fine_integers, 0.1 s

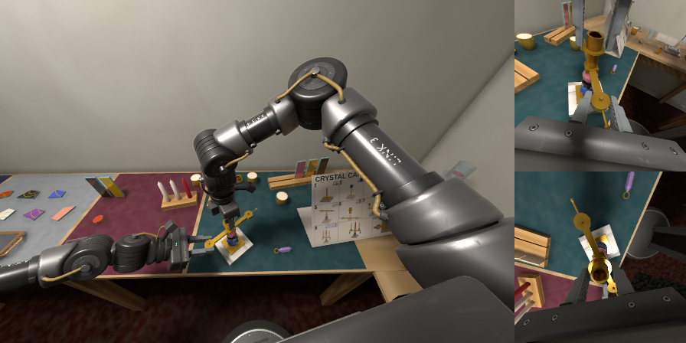R 455 -3 1016, 0 0 -100, -95 -30 0, 40. L 416 73 957, 11 -86 -50, -99 -13 0, 31. Base. Camera 130 -20 1521, 71 -18 -68, -25 -97 0
45548,-338,101560,-25307,18601,-7,3984,41580,7255,95679,17015,-14976,9853,3098,0,0,0

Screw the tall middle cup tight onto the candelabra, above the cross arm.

45566,-320,101645,-28898,12306,-3,3984,41604,7199,95669,17024,-14975,9859,2633,-9,-1,-5
